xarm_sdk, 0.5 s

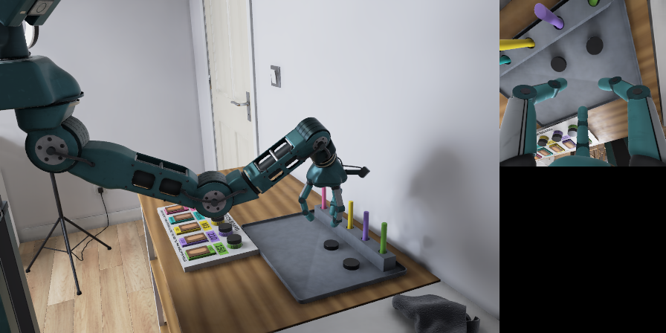R 673 -64 132, -1 1 -100, -85 -53 0, 57, tips 0 -37 152, 32 18 152, -33 19 153. Base. Camera 170 -941 618, 31 89 -32, 94 -34 -6
arm.set_servo_cartesian([673.1, -64.2, 132.5, 179.8, 0.5, -58.0])
arm.set_gripper_position(330)
arm.move_thumb(0.0, -36.8, 152.4)
arm.move_index(31.7, 18.3, 152.2)
arm.move_middle(-32.5, 18.8, 152.8)
base.move(0.0, 0.0, 0.0)

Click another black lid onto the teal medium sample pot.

arm.set_servo_cartesian([708.5, -117.4, 142.2, 180.2, 0.1, -61.0])
arm.set_gripper_position(329)
arm.move_index(31.6, 18.1, 152.1)
arm.move_middle(-32.4, 18.7, 152.8)
